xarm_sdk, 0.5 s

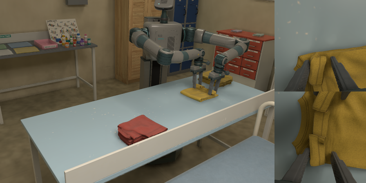R 403 176 40, 8 3 -100, 34 -94 0, 52. L 545 226 39, -10 -4 -99, 34 -94 0, 52. Base. Camera 2082 -823 779, -88 27 -39, 28 96 3
right.set_servo_cartesian([402.7, 175.7, 39.6, 179.8, -5.1, 20.0])
right.set_gripper_position(347)
left.set_servo_cartesian([545.0, 225.9, 38.7, 179.8, 6.0, 19.6])
left.set_gripper_position(344)
base.move(0.0, 0.0, 0.0)

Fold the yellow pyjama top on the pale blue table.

right.set_servo_cartesian([393.6, 200.2, 47.1, 179.9, -5.1, 20.0])
left.set_servo_cartesian([535.4, 249.8, 45.9, 180.0, 6.1, 19.6])
base.move(-0.1, -0.2, 0.0)
